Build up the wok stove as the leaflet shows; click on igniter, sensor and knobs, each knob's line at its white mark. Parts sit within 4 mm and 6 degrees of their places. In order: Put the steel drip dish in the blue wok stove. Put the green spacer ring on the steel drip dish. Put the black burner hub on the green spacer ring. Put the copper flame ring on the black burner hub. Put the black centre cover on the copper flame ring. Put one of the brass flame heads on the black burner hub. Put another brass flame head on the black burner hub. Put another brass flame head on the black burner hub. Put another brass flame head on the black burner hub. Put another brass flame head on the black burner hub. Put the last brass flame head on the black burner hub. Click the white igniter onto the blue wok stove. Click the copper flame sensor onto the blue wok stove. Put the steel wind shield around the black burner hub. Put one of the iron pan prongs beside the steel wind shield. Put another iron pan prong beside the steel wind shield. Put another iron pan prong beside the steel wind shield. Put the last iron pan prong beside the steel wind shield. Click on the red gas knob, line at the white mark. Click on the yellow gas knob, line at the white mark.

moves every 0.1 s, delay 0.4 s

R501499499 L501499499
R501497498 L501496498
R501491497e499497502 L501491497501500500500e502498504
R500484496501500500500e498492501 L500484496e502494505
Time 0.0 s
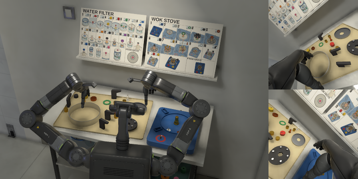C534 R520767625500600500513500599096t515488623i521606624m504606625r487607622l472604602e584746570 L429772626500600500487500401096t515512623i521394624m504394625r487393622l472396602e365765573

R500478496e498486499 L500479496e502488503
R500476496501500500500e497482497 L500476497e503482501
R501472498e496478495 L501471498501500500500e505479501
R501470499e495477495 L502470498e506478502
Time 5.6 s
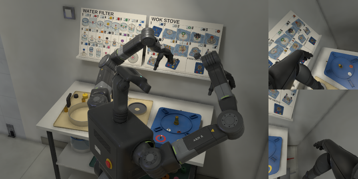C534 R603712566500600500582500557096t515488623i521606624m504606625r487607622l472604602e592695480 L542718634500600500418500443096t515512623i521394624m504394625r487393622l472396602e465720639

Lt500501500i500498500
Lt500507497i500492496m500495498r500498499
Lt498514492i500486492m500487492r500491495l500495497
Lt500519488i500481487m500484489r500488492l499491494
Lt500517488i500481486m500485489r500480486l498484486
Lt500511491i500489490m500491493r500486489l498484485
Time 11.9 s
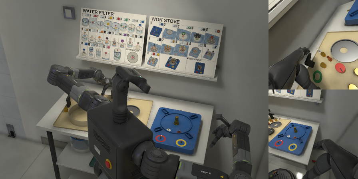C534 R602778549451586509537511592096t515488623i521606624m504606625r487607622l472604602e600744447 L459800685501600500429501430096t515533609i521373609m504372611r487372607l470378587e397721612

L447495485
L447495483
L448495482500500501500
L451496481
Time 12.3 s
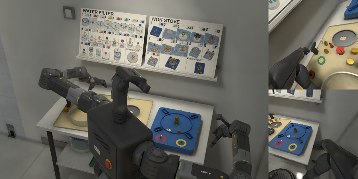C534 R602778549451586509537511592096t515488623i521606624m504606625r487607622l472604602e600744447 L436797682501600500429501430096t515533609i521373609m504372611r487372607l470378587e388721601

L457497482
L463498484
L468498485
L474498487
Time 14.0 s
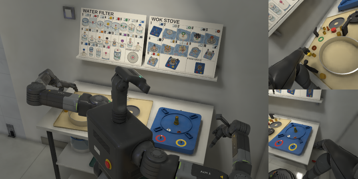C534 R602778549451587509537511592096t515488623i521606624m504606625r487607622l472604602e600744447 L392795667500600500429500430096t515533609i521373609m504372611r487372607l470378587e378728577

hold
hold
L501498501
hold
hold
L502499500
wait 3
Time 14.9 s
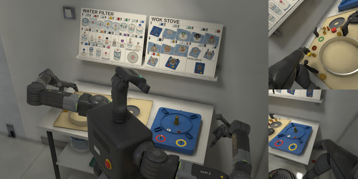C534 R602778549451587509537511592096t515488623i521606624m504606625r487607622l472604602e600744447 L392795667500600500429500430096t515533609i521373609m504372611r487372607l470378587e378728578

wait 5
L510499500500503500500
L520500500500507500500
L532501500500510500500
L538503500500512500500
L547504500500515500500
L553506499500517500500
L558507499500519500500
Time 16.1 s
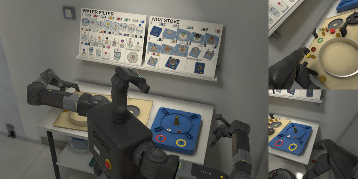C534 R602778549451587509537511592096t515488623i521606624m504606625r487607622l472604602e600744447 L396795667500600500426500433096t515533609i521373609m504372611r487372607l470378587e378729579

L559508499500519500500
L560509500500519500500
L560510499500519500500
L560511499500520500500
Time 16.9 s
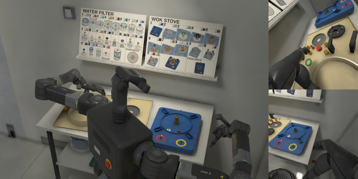C534 R602778549451587509537511592096t515488623i521606624m504606625r487607622l472604602e600744447 L436801667500600500404500474096t515533609i521373609m504372611r487372607l470378587e384732596

L558514499501519499500
L555515499501518499500
L550513500500517500500
L544512499500514500500
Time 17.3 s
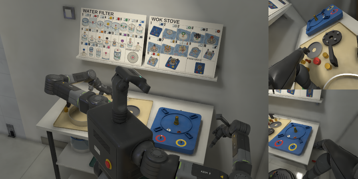C534 R602778549451587509537511592096t515488623i521606624m504606625r487607622l472604602e600744447 L459807667500600500400500500096t515533609i521373609m504372611r487372607l470378587e394734611

L538511499500512500500
L529512499501509500500
L521512498501507500500
L511508498500504500500
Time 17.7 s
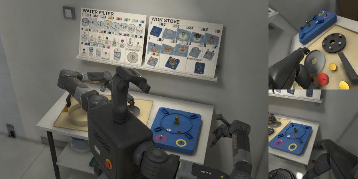C534 R602778549451587509537511592096t515488623i521606624m504606625r487607622l472604602e600744447 L481813667500600500403500525096t515533609i521373609m504372611r487372607l470378587e410735625

L504502499
hold
L500498499501500499500
hold
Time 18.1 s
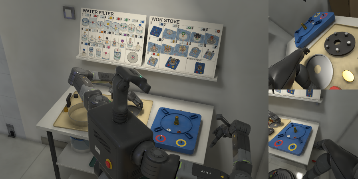C534 R603778550451587509537511592096t515488623i521606624m504606625r487607622l472604602e600744447 L494818667500600500408500538096t515533609i521373609m504372611r487372607l470378587e422737632

hold
hold
hold
hold
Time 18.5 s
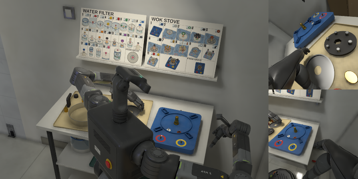C534 R602778550451587509537511592096t515488623i521606624m504606625r487607622l472604602e600744447 L495819667500600500408500540096t515533609i521373609m504372611r487372607l470378587e423737633

L498498498
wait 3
L500502499
L500506499500500501500
L500510498
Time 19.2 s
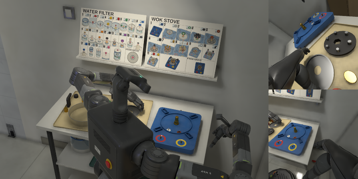C534 R602778550451586509537511592096t515488623i521606624m504606625r487607622l472604602e600744447 L494819666500600500408500539096t515533609i521373609m504372611r487372607l470378587e423737633

L500511499
L500511499
L500509499
hold
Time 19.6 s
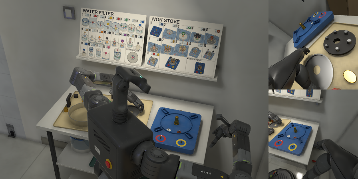C534 R602778550451586509537511592096t515488623i521606624m504606625r487607622l472604602e600744447 L494821666500600500408500540096t515533609i521373609m504372611r487372607l470378587e423737633

hold
hold
Lt500499502i500501502m500504503r500503502l501503504
L500499499t500493506i500507506m500509507r500508507l502508508
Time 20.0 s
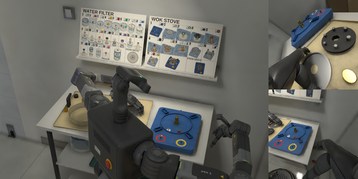C534 R602778550451586509537511592096t515488623i521606624m504606625r487607622l472604602e600744447 L494825666499600500408499540096t515533609i521373609m504372611r487372607l470378587e425738634

Lt500489508i500512509m500513509r500512509l502511510
Lt500490507i500513509m500512508r500512509l501510508
Lt500495504m500503502r500506504l500505504
Lt500502499i500500499m500500499l499500500
Lt500500498i500501499m500500498l500498499
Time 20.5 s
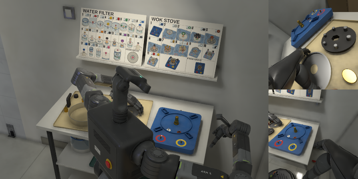C534 R602778550451586509537511592096t515488623i521606624m504606625r487607622l472604602e600744447 L494825666500600500408500540096t515530612i521377613m504378616r487377611l472384593e425738634

Lt500498499
Lt499493503i499506503m500506503r500504502l500503502
Li499509505m500509504r500502501
Li499510505r500503501
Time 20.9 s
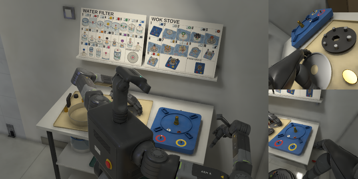C534 R603778549451586509537511592096t515488623i521606624m504606625r487607622l472604602e600744447 L495825666500600500408500540096t515528615i521382617m504382619r487386617l472390598e425738634

Lt498497501r501503501
L500495499t497497501
L500487499
L501476499
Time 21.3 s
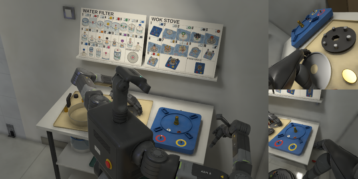C534 R602778550451586509537511592096t515488623i521606624m504606625r487607622l472604602e600744447 L494825666500600500408500540096t516523616i521381616m504382619r487386618l472392599e425738634

L501467498
L509465494500499500500
L522466486500497500500t496498500i500508504m501508503
L535471478500496500500
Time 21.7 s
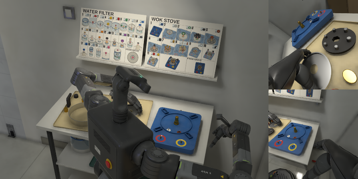C534 R602778550451586509537511592096t515488623i521606624m504606625r487607622l472604602e600744447 L494822666500600500408500540096t516523617i521381617m504382619r487386618l472392600e424738633

L542476474500496500500
L546479473500496500500e515494508
L547481472500495500500e520493509
L547481471500495499500e522493509
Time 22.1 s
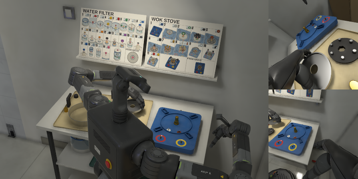C534 R602778550451587509537511592096t515488623i521606624m504606625r487607622l472604602e600744447 L500810663500600500407499537096t516523617i522381617m504382620r487386618l472392600e421736632

L546483470500495499500t498499500i499508503r501504501e524494509
L546483471500495499500
L547485471500495500500
L548486471500495500500
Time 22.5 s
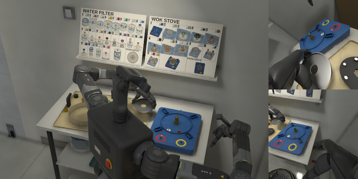C534 R603778550451586509537511592096t515488623i521606624m504606625r487607622l472604602e600744447 L518802652499600500405499531096t515523617i522382617m504382620r488386618l472392600e426734634

L547488471500495500500i498506502r500502501
L545491472500495499500e541489505
L542496473501496499500
L537501476501496499500
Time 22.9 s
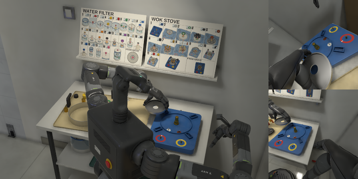C534 R603778550451586509537511592096t515488623i521606624m504606625r487607622l472604602e600744447 L537796641499600500403499525096t515524616i522383617m504383620r488387618l472392600e438731638

L531506480500496500500r501503501
L526508484
L521509487500498500500
L514507491
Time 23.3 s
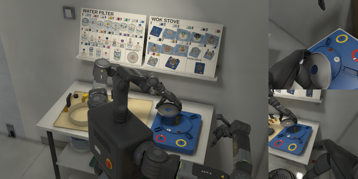C534 R603778549451586509537511592096t515488623i521606624m504606625r487607622l472604602e600744447 L555794630500600501402499519096t515524616i521382617m504383620r487387618l472392600e454727640

hold
hold
hold
hold
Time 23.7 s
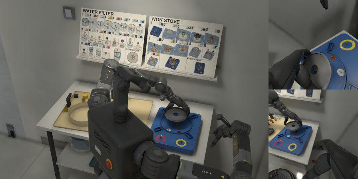C534 R603778549451586509537511592096t515488623i521606624m504606625r487607622l472604602e600744447 L565798624499600500401499515096t515524616i521382617m504383620r487387618l472392600e467728640

hold
hold
hold
L499499500
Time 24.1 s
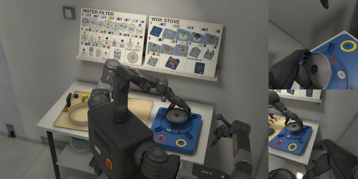C534 R603778549451586509537511592096t515488623i521606624m504606625r487607622l472604602e600744447 L566798624499600500401499515096t515524616i521382617m504383620r487387618l472392600e468728639

hold
hold
L499499499
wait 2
L499501500
L500504500
L500511499e503503500
Re501498501 L500517499e505504499
L500519500e506505499
L500517500
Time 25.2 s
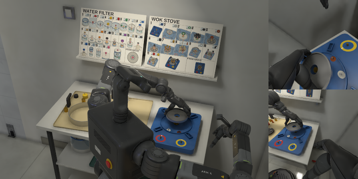C534 R603778549451586509537511592096t515488623i521606624m504606625r487607622l472604602e600744447 L566799624499600500401499515096t515524616i521382617m504383620r487387618l472392600e468728639

L499516499
L498513499
L499506500
hold
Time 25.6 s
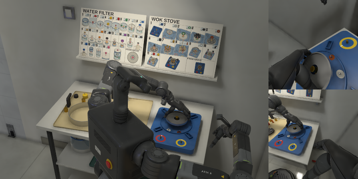C534 R603778549451586509537511592096t515488623i521606624m504606625r487607622l472604602e600743447 L566805624499600500401499515096t515524616i521382617m504383620r487387618l472392600e470730639

L500499499
hold
hold
L499499499
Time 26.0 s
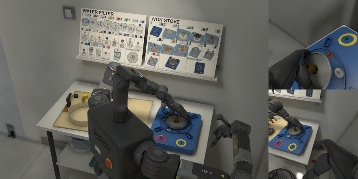C534 R603778549451586509537511592096t515488623i521606624m504606625r487607622l472604602e600743447 L566810624499600500401499515096t515524616i521382617m504383620r487387618l472392600e471732639

L499500499
L499502499
L499504499
L499505499
L499504500
L499504500i499505503r501504502
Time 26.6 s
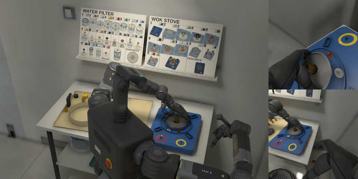C534 R603778549451586509537511592096t515488623i521606624m504606625r487607622l472604602e600743447 L566811624499600500401499515096t515524616i521382617m504383620r487387618l472392600e471732639

L499504500
L499503499
L500499500500500500500r501505502
hold
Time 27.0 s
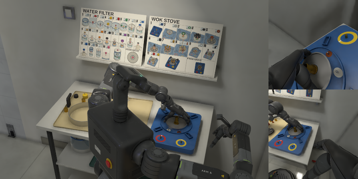C534 R603778549451586509537511592096t515488623i521606624m504606625r487607622l472604602e600743447 L566813624499600500401499515096t515524616i521382617m504383620r487387618l472392600e472734639

L499499500
hold
L499499499
hold
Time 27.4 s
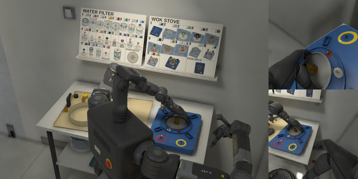C534 R603778549451586509537511592096t515488623i521606624m504606625r487607622l472604602e600743447 L566813624501600500401501515096t515524616i521382618m504383620r487387619l472392600e472734639

Li499505502r501505502
L499500499t499499501i500502501m500503501r500502501
Lt500501500i500499500m500499500r500500499
Lt499501499i500499499m500499499r500499499l500499499
L499499499t500502499i500499499m500499499r500498499l500498498
L499498499t501502498i500498498m500498498r500498499l500497498
L499496499t499503497i500497497m500497497r500497498l500496497
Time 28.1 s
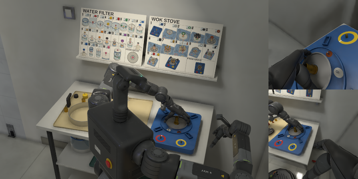C534 R603778549451586509537511592096t515488623i521606624m504606625r487607622l472604602e600743447 L566813624500600500401500515096t516525616i521382617m504383620r487387619l472392600e472734639

L499492500t499505495i500494495m500493494r500490493l500490492
L499488500t499503498i500496497m500495495r500490492l499491492
L498484500500499500500i500499498r500494494l499493494
L496480501500498500500i500501500
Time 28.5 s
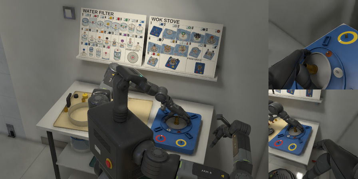C534 R603778549451586509537511592096t515488623i521606624m504606625r487607622l472604602e600743447 L566813624500600500401500515096t516527615i521380616m504381619r487385618l471390598e472734639

L494477503500497500500
L492477504500496500500
L493482504m500501500
hold
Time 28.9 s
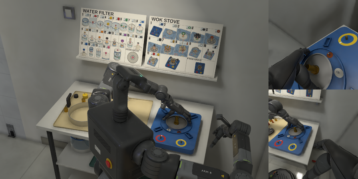C534 R603778549451586509537511592096t515488623i521606624m504606625r487607622l472604602e600743447 L566810624500600500401500514096t515531612i521375612m504375613r487375610l471381590e471733639

hold
hold
hold
L499499499
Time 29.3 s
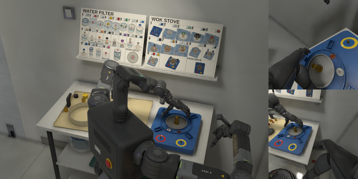C534 R603778549451586509537511592096t515488623i521606624m504606625r487607622l472604602e600743447 L564801625500600500401500510096t515531612i521376612m504375613r487375609l470379589e466729640

Lt500499500i499501501m500502501
Lt500495504i498506505m500518504r500511505l501502502
Lt500489508i496512509m501558495r500548505l502522514
Lt498484509i495516510m502571473r502577480l506562511
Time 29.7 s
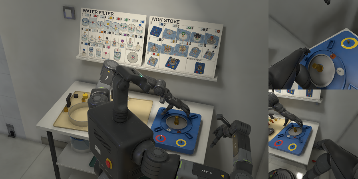C534 R603778549451586509537511592096t515488623i521606624m504606625r487607622l472604602e600743447 L564801626500600500401500510096t515531612i521376612m504376613r487375609l470379589e466729640

Lt502486507i496513507m502554459r503566455l508576481
Lt501491504l506553457
Ll503519465
Lm500502495l501502486
